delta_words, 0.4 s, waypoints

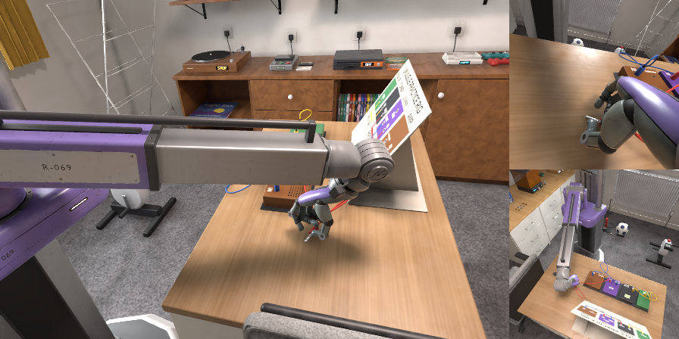R 75 527 529, -16 94 -29, -71 10 70, 8, tips 17 29 104, 18 67 106, 6 36 87, -9 32 78, -18 32 70. Base. Camera 550, -5 54 84, 100 9 0

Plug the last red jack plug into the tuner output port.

R right 14 down 26 away 21 tipnear 1 ccw 1 open 1t500499500i499500500m500500500r500500499l500500501 B500500500
